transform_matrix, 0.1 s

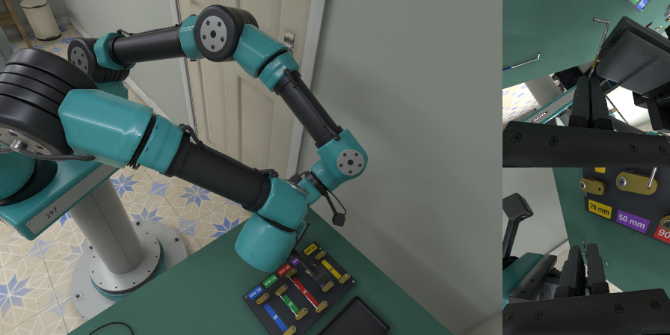R 740 57 64, 11 68 -72, -15 -71 -69, 7. L 688 81 74, -46 -67 -58, 15 -71 69, 1. Camera 827 -322 657, -33 62 -71, 87 49 1
right matrix: 0.982 -0.153 0.110 0.740 -0.186 -0.709 0.680 0.057 -0.026 -0.689 -0.725 0.064; gripper: 0.007
left matrix: 0.874 0.154 -0.460 0.688 -0.228 -0.707 -0.670 0.081 -0.428 0.690 -0.583 0.074; gripper: 0.001

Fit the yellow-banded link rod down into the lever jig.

right matrix: 0.982 -0.152 0.110 0.740 -0.186 -0.709 0.680 0.061 -0.025 -0.689 -0.724 0.060; gripper: 0.009
left matrix: 0.875 0.154 -0.459 0.688 -0.228 -0.706 -0.670 0.081 -0.428 0.691 -0.583 0.074; gripper: 0.000
